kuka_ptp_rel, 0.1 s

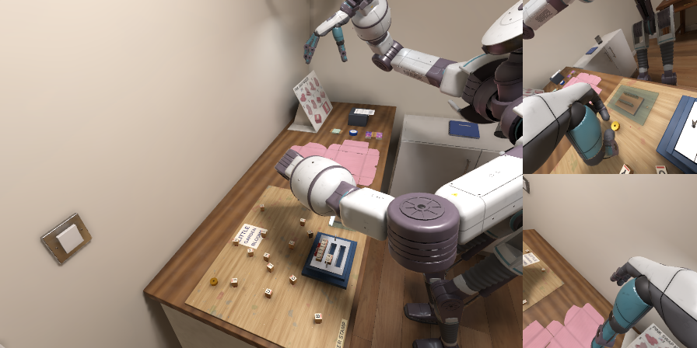R joints 115 60 -47 115 -101 107 -134, 620 -311 1375, 0 0 -100, 100 0 0, 119, tips 21 -14 152, 30 130 154, 6 130 155. L joints 108 41 -97 95 122 -73 -87, 631 83 936, 2 -2 -100, 68 73 0, 10, tips 24 -37 133, 26 -80 135, 9 -54 92. Torso joints 474. Base. Camera 642 915 1644, 19 -81 -56, -98 -18 -8

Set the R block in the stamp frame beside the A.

R: PTP_REL {A1 -0.28, A2 0.14, A3 -0.05, A4 0.16, A5 -0.01, A6 -0.17, A7 0.05}
L: PTP_REL {A1 -0.25, A2 -3.93, A3 0.03, A4 -2.79, A5 -0.54, A6 -4.78, A7 -6.28}
L: GRIP(10.2)
SET_torso({t1 1.5})
